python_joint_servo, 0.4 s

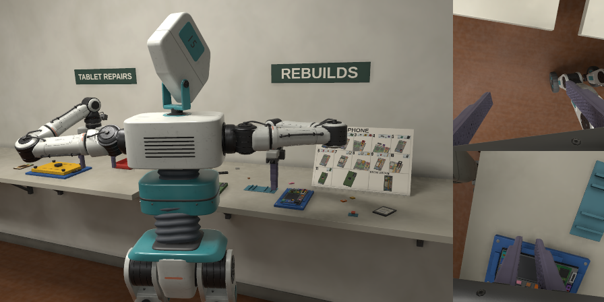R joints 92 85 -94 132 -91 89 -33, 314 -341 67, 0 0 -100, 98 -18 0, 22. L joints 135 98 -107 130 103 -114 35, 269 410 179, 0 0 -100, 0 -100 0, 128. Torso joints 389. Base. Camera -1264 -327 616, 96 11 -24, 11 -99 -4
right.servo_j([1.612, 1.488, -1.642, 2.311, -1.586, 1.545, -0.571])
right.gripper.move(0.022)
left.servo_j([2.349, 1.716, -1.874, 2.264, 1.803, -1.994, 0.615])
left.gripper.move(0.128)
torso.move(0.389)
base.move(0.000, 0.000, 0.000)

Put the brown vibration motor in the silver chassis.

right.servo_j([1.603, 1.394, -1.633, 2.236, -1.582, 1.543, -0.544])
right.gripper.move(0.025)
left.servo_j([2.348, 1.714, -1.876, 2.263, 1.802, -1.992, 0.614])
